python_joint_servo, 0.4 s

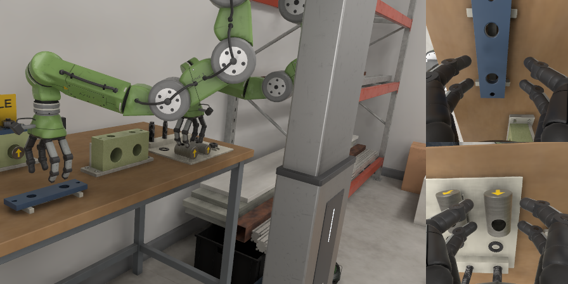R joints -13 -36 73 63 134 125 58, 408 -134 66, -1 -5 -100, -1 100 -5, 61, tips 18 -39 147, 18 39 147, -18 39 147, -18 -39 147. L joints 31 -10 51 62 133 130 -78, 435 414 68, 0 0 -100, 100 0 0, 70, tips 18 44 147, 18 -42 147, -18 -42 147, -18 43 147. Torso joints 824. Base. Camera -428 957 426, 54 -80 -25, -81 -58 9
right.servo_j([-0.224, -0.633, 1.274, 1.091, 2.335, 2.175, 1.015])
right.gripper.move(0.061)
right.move_thumb(0.018, -0.039, 0.147)
right.move_index(0.018, 0.039, 0.147)
right.move_middle(-0.018, 0.039, 0.147)
right.move_ring(-0.018, -0.039, 0.147)
left.servo_j([0.548, -0.169, 0.893, 1.081, 2.323, 2.269, -1.364])
left.gripper.move(0.070)
left.move_thumb(0.018, 0.044, 0.147)
left.move_index(0.018, -0.042, 0.147)
left.move_middle(-0.018, -0.042, 0.147)
left.move_ring(-0.018, 0.043, 0.147)
torso.move(0.824)
base.move(0.000, 0.000, 0.000)

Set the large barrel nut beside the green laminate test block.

right.servo_j([-0.226, -0.588, 1.149, 1.092, 2.411, 2.046, 1.095])
right.gripper.move(0.062)
right.move_thumb(0.018, -0.038, 0.147)
left.servo_j([0.549, -0.170, 0.894, 1.081, 2.322, 2.270, -1.365])
left.move_thumb(0.018, 0.043, 0.147)
left.move_index(0.018, -0.043, 0.147)
left.move_middle(-0.018, -0.043, 0.147)
